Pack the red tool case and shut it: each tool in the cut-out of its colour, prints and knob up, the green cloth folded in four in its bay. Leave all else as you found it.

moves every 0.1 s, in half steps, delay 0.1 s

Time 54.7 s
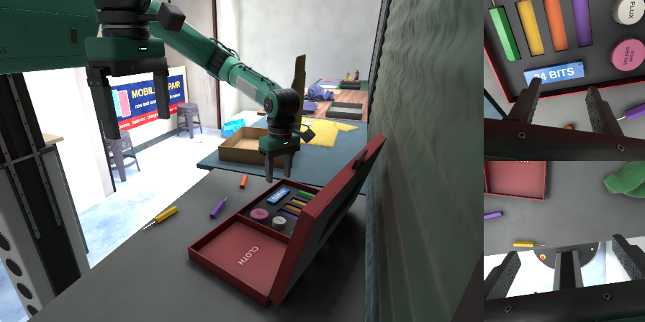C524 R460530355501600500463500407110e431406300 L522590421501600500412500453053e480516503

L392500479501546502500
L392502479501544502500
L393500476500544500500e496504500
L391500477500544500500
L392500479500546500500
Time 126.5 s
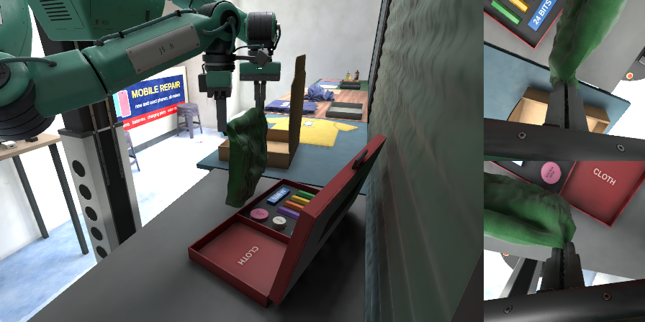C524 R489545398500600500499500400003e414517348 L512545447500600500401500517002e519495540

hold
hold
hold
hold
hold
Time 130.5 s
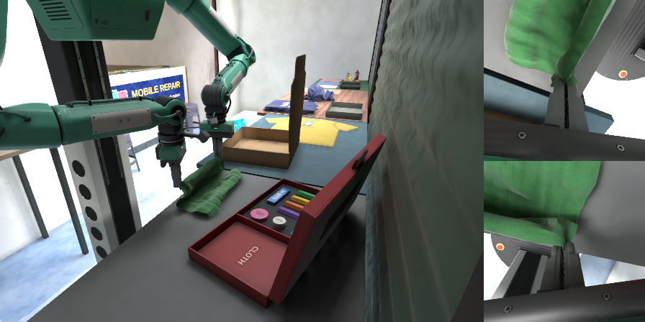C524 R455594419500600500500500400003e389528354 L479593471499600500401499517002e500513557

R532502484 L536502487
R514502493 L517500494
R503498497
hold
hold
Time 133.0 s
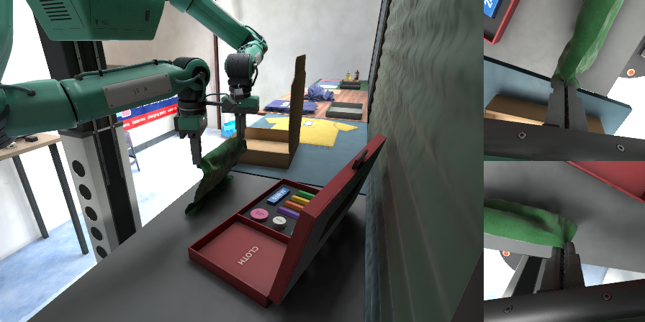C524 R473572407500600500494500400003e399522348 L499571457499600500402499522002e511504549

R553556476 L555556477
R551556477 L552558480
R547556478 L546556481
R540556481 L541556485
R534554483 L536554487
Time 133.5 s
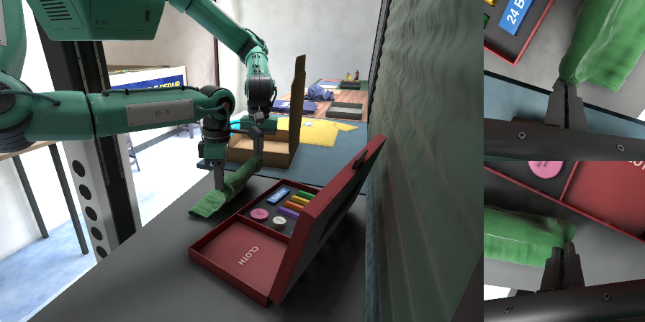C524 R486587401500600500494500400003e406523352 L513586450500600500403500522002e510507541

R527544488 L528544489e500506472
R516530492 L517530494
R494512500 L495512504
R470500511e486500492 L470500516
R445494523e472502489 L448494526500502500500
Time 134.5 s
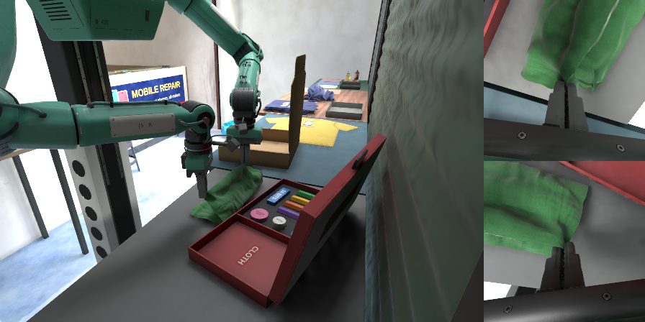C524 R472595407501600500492500400003e397527353 L499594457500600500403500524002e506511545

R446514522 L453516524500504500500
R463510516501502502500 L470510516
R481504507 L486506507
hold
L499500503
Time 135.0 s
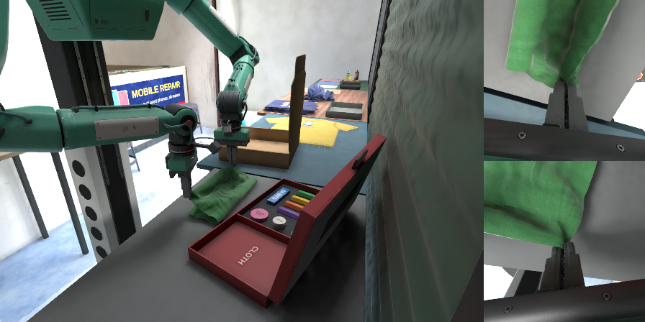C524 R462598412500600501491501400003e389529354 L490597461500600500403500526002e503514549

hold
hold
hold
R496516500 L499516503
R494532500 L500534504
R494542502 L500546504
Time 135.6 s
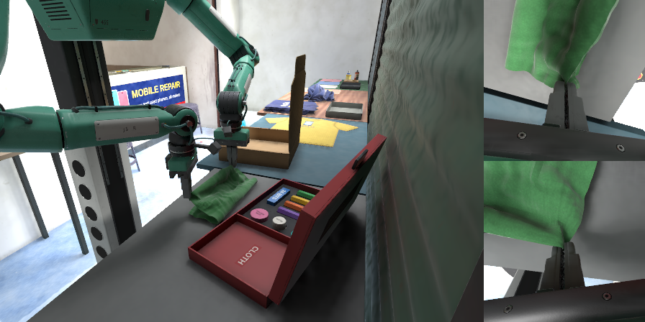C524 R461599412500600501490501400003e389529354 L490598461500600500403500526002e502514549

R494546500 L500548504
R496542500 L500542504
R497530499497500499522 L500530504500500500522
R499516498 L501516502
hold
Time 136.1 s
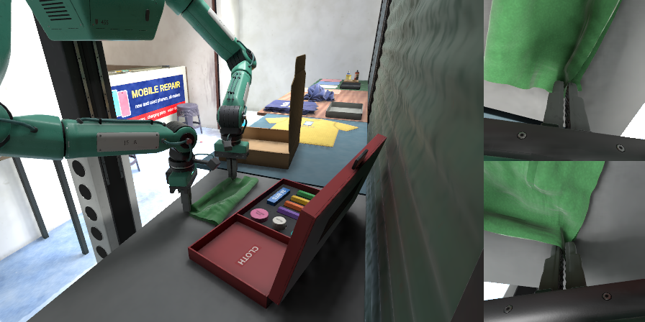C524 R460610412500600500491500400015e388531358 L490609462500600500403500526014e499518547

hold
R498498501 L501498502
R494492502e504494492 L503486507
R490484502500498500500 L507466512
R485468501 L507436514
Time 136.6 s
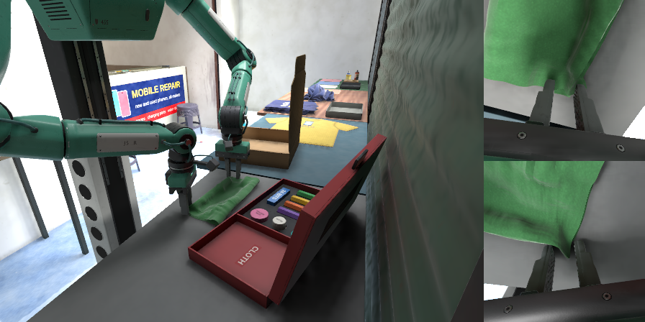C524 R460609413501600500491500400025e388531357 L490608463500600500403500526024e499517547

R481454501 L508414510500504500514e528462524
R485440501 L512420487498522501500
R494432507502498499500 L523442464496542501500
R507436519500486496500 L527468447497554503500
R519448533499474492514 L530486442495560504500
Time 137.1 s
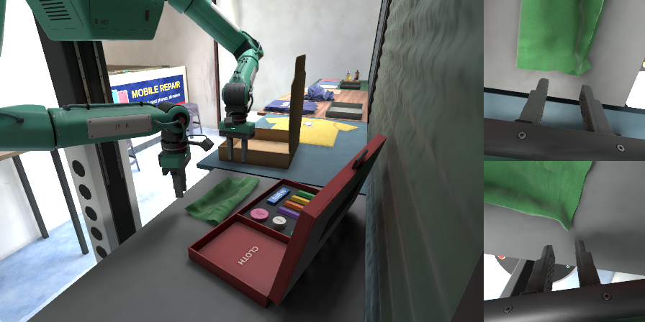C524 R457595414502600500493500400025e386528353 L495590459499600498411500546038e507509550

R529466549500470489500 L530494442495562504500
R536480555500474487500 L528494443495562504500
R534492556501494487500 L528492443496562506500
R530498546501518487500 L525494446498562505500
R523502534500534489500e510524543 L515496448498562505500
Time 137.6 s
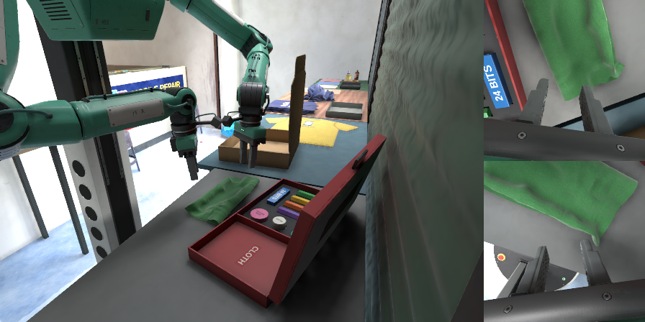C524 R466589427512599501509500400039e395530357 L503589443492600496451499587038e514504534

R521502526499542492500e505522543 L505496451496562508500
R517504523500544494500 L495500457499562509500
R517504523500542494500 L486502463499562509500
R514504520500540494500 L477502466499562509500
R515504518498538494500 L474502469501562508500
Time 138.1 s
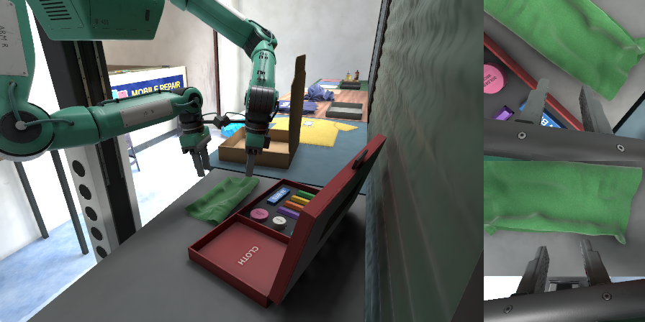C524 R472590433518598494471500404039e396536370 L502589431484599502508500600038e516501518

R511504517498532494500 L472504472503558507500
R509500514499524496500 L476504475502550506500e496494444
R505500509499516498500 L483502483501534504500
R504500505499510498500 L491498488501520504500
L494498496501510502500
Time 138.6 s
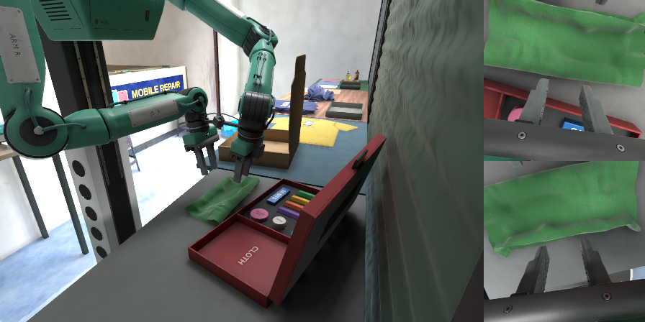C524 R475591437519598488449500414039e396540380 L497590425481598511550499587038e515500504

hold
hold
hold
hold
R502516499499498498500 L498516505501498502503
R504536500497496497500e506498498 L497536510501494504500
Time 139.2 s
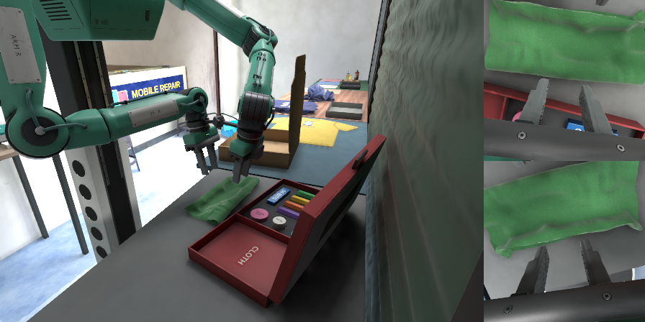C524 R475591437519597488448500414039e396541381 L497590424481597512552500585038e515500503

R507560502496492495500 L496560512501492504500
R511574500498492494500 L499576513501492504500
R506568500499494498500 L497570510
R500550500 L497550503
R498532501 L498532501
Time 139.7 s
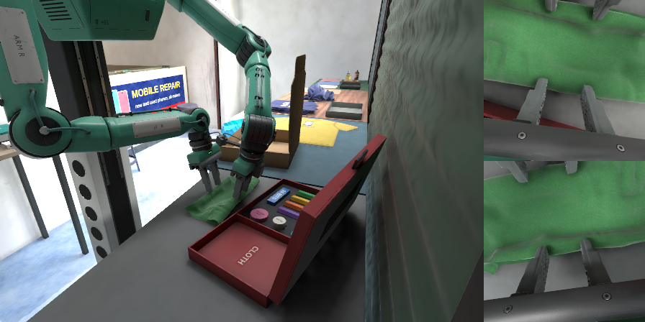C524 R478607437523597487453499412039e396541382 L496606427477596512547500588041e508508501

R496520501 L498520501500500500497
R496510501 L498508501500500500509
hold
L499504503
hold
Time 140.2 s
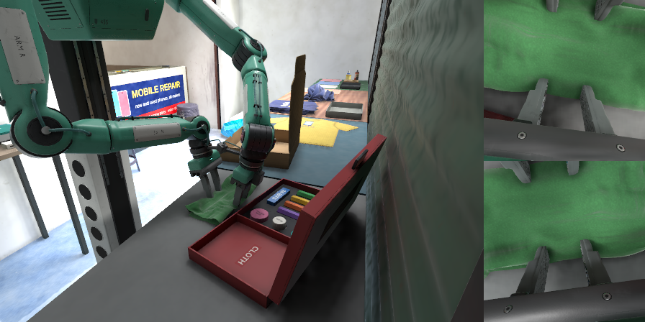C524 R478611437523596487453500412039e396541383 L496611427477597512547500588039e506510500

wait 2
R496508501500500500494 L499506503500500500492
R496508501500500500490 L499508503500498500490
R496508500501500502491 L499508503500498500490
R497508499501500502490 L497508503502500499490
hold
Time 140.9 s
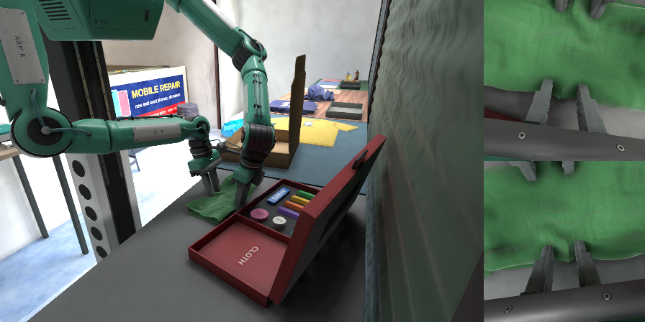C524 R478611437523596487453500412020e396541383 L496611426477597512546500589020e506510500

R497508499500498500492 L497508503500498500490
hold
R496508500500498500496 L498508505500500500497
L498508505500500500500
hold
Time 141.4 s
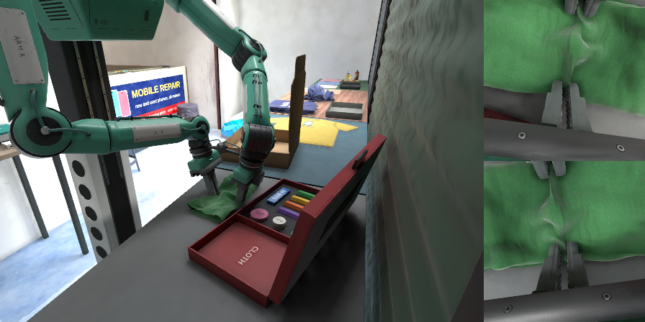C524 R478611437524596488455500411008e396541383 L496611426477597512546500589006e506510500

L498508505502498499500
hold
hold
R497506499 L498506505500498500495
R497498499 L498500507
R497492499e507496491 L500492506
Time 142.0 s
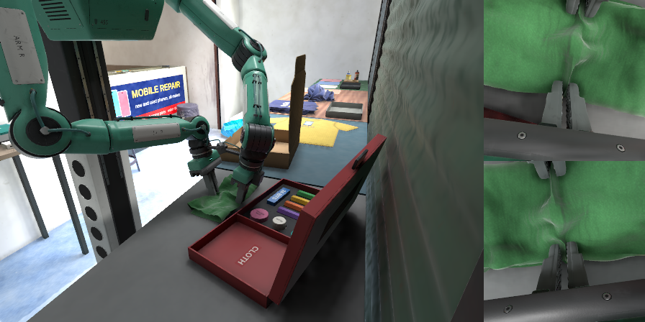C524 R478611437524596488455500411008e396541383 L496611426477597511545500589003e506510500

R498490501500498500495e508496493 L499490503
hold
hold
hold
hold
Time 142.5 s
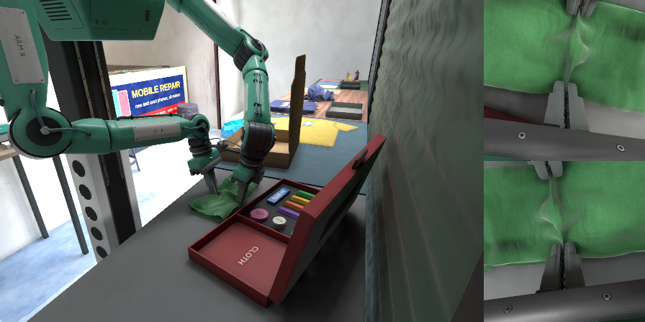C524 R477610437524596488455500410003e396541381 L496610427477597512545500590002e507510501

R498500501
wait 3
R498498501500500500540
R498496501500500500540
R500494500500500500536
R502490499
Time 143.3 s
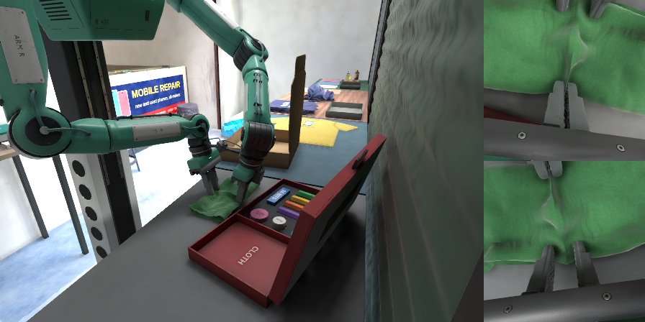C524 R477609437524596488455500410034e396541381 L496610427477597512545500590002e507510501

R506484498
R509482496
R511490494
R512500493501500502500
R509514496
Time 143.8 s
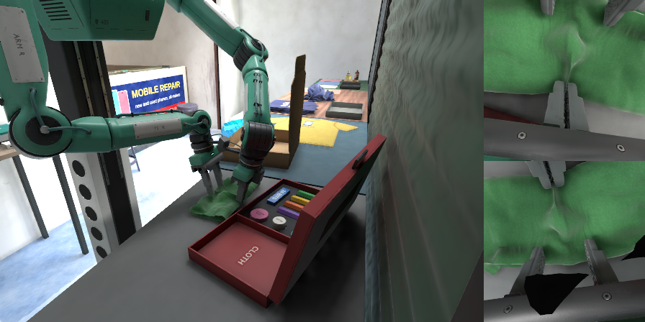C524 R479606436524596488456500410048e397540381 L496610427477597512545500590002e507510501

R504524499
R498526501
R498522501
R498512501
hold
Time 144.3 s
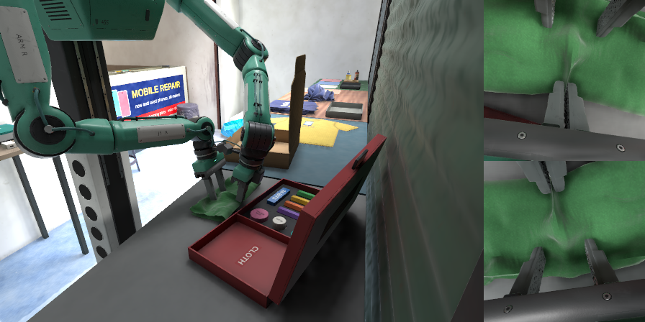C524 R481611435523597488456500410048e398541382 L496610427477597512545500590002e507510501

R498510501
hold
R498510501500500500492
hold
R496510501500500500494
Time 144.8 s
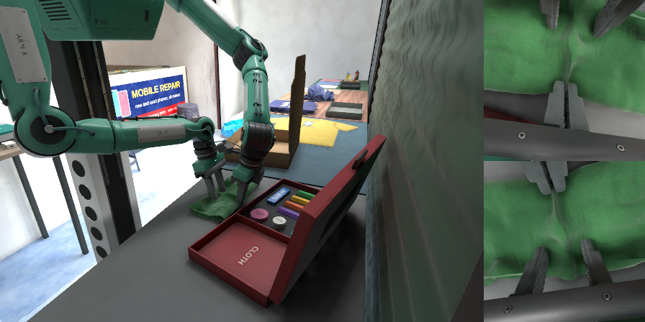C524 R481611435523597488456500410041e398541382 L496610427477597512545500590002e507510501

hold
R496510500500500500494
hold
R496510500500498500493
hold
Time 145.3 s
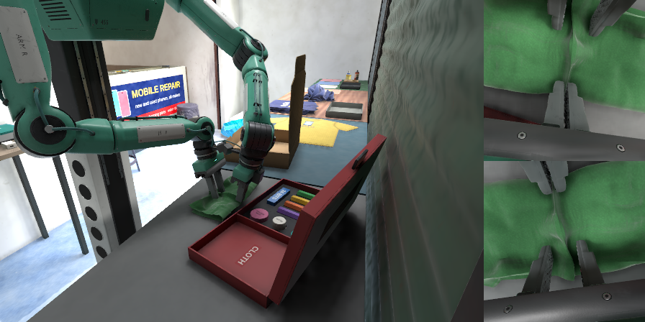C524 R481611435523597488456500410023e398541382 L496610427477597512545500590002e507510501

R496510500501500502494
R496510500501500502500
R496510500500498500493
hold
R496510501500500500495
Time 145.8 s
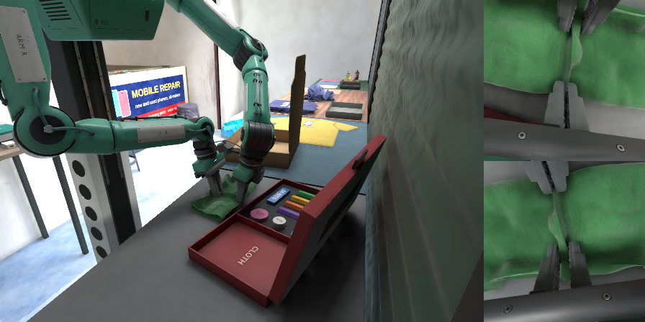C524 R481611435524597489457500410012e398541382 L496610427477597512545500590002e507510501

hold
hold
R496510500501498502500
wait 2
R496508500
R496500500
R496492500
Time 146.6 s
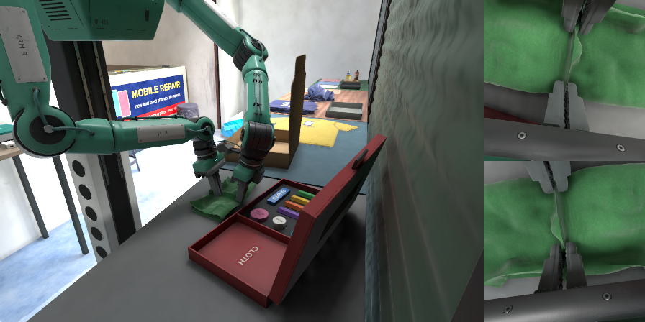C524 R481611435523597489458500409006e398540382 L496610427477597512545500590002e507510501

R497492499498500501495
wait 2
R498498501
hold
R498498501
hold
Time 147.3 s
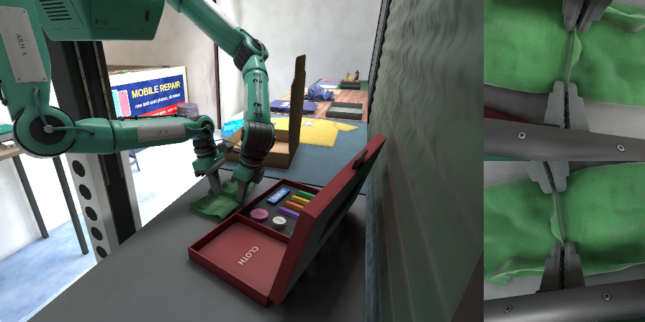C524 R481610435523597489458499409003e398540382 L496610427477597512545500590002e507510501

hold
R498486501e507496491 L498486501
R498472501 L498472501
R500456500 L501456502e520476508
R498448501 L501448502e522472509
R498456501 L498456501
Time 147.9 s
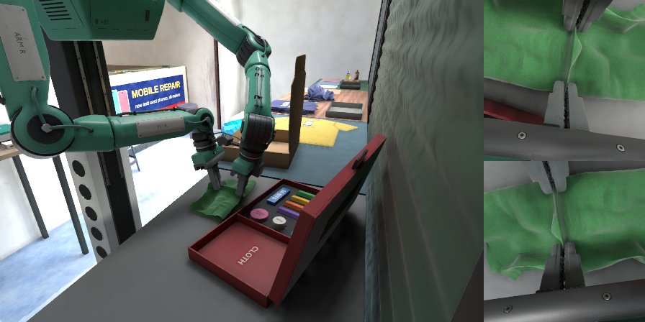C524 R481603435523597489458499409003e399540380 L496603427477597512544500590002e509507502

R498472501 L498472501
R498486501 L498486501
L498494501
L498498501
hold
hold
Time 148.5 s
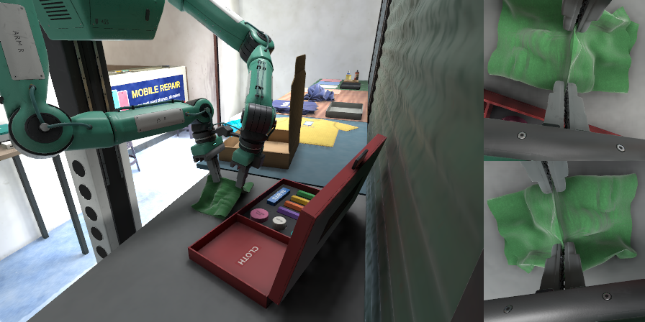C524 R481598435523597489458499409003e399539378 L496598427477597512545500590002e512504504

hold
R499482498500496500500 L501484497500498500500
R502464493500492500500 L502464495500494500500
R503436484500486500500 L507434491500486500500
R504414475500480500500e517478453 L510412488500480500500
R509404460498474501500e524468440 L517404477498474501500
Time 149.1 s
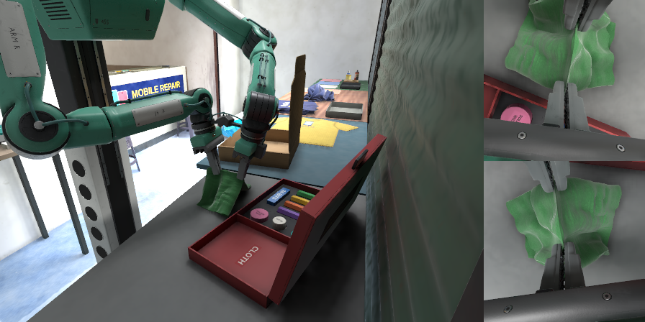C524 R482588432524597491465500406003e400538375 L498588425476597510538500593002e514501506

R516412445494470502500e529462434 L523410466494466502500
R525434424490462502500e528452426 L532434448490458502500
R535460406487458500500 L541460431487450500500
R539482394485456499500 L543480422485448501500
R542496388482456498500 L543494420483448500500e490508474
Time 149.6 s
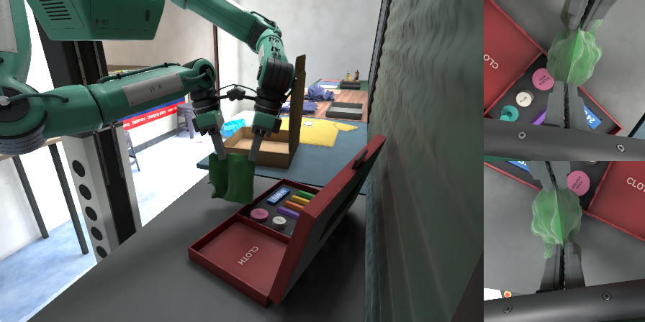C524 R488570412526596491498492400003e406526356 L506570411474596493501507600002e518495506

R544502390482456498500 L541502421482446496500e489510470
R547502393483456496500 L541502421483446494500
R547502393485456493500 L539502421482448492500
R549502392484458491500 L538502420482448492500
R549500392484458491500 L538502418483446489500
